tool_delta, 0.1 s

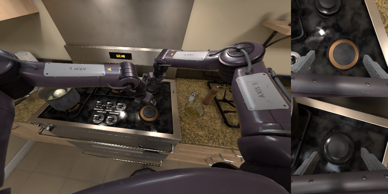R 68 504 598, -11 90 43, 97 0 25, 96. L 0 464 378, 21 89 40, 88 0 -48, 110. Base. Head -10 49. Camera 1544, 0 75 66, 100 0 0

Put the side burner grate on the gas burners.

R503518471500500501500 L519486498509501484500 B500500500 E499500
